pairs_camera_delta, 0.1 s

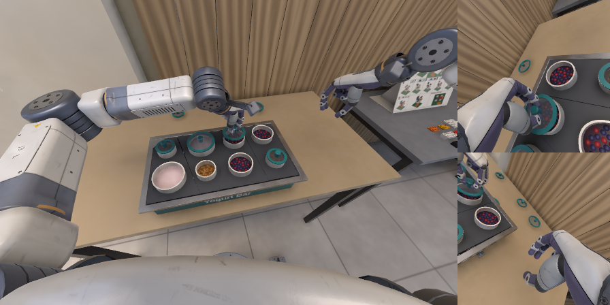R 332 -138 491, -1 62 78, -52 -67 53, 33, tips 15 23 124, 23 71 125, 6 71 125, -10 40 66, -21 39 59. L 19 -83 545, 0 62 78, -48 69 -55, 10, tips 15 -34 124, 24 -58 125, 7 -60 125, -10 -42 56, -22 -41 51. Base. Camera 534, 0 -62 -78

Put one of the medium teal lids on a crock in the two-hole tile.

R: position x=+0 y=+0 z=+0 thumb thumb_x=+0 thumb_y=+0 thumb_z=+0 index index_x=+0 index_y=+0 index_z=+0 middle middle_x=+0 middle_y=+0 middle_z=+0 little little_x=+0 little_y=+0 little_z=+0 | L: position x=+0 y=+2 z=+2 grip=-10 thumb thumb_x=+2 thumb_y=-17 thumb_z=-6 index index_x=-2 index_y=+10 index_z=-3 middle middle_x=-1 middle_y=+8 middle_z=-3 ring ring_x=+0 ring_y=+0 ring_z=+0 little little_x=+1 little_y=+1 little_z=+0 | base forward=+0 left=+0 turn_left=+0.0
